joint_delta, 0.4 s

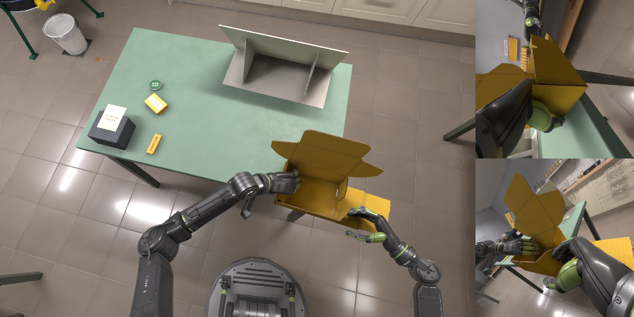R joints -17 38 13 104 114 -50 -1, 400 -257 58, 9 96 -28, 100 -7 5, 45, tips 15 17 125, 21 77 125, 4 78 125, -12 78 122, -27 80 109. L joints 50 20 -61 86 66 -47 -65, 535 -52 21, 55 -18 -82, 22 97 -6, 32, tips 15 -23 125, 21 -71 126, 4 -68 125, -13 -65 122, -28 -66 109. Torso joints 384. Base. Camera 289 55 909, 33 7 -94, 9 -99 -4

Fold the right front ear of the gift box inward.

R531495457511464533532501t500500500i500501500m500500500r500500500l500500500 L492502498498494513491497t501497500i500501500m500500500r500500500l500500500 B500500500
